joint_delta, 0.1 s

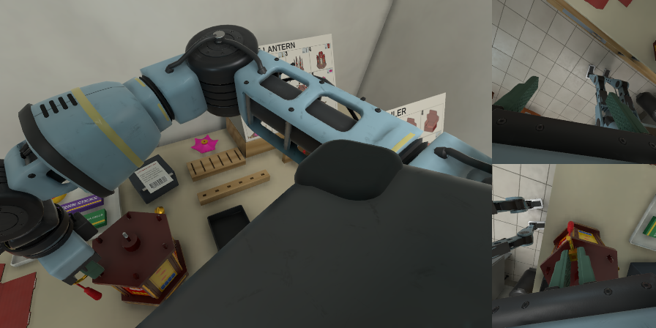R joints 115 7 -103 94 97 -78 -14, 419 36 980, 0 0 -100, 98 18 0, 13. L joints 130 90 -82 132 -69 112 -134, 279 403 1147, 0 0 -100, 0 -100 0, 110. Torso joints 474. Base. Head -45 46. Camera 124 -57 1395, 49 -49 -72, -71 -71 0

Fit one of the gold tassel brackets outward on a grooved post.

R495500497499495503500496 B500500500
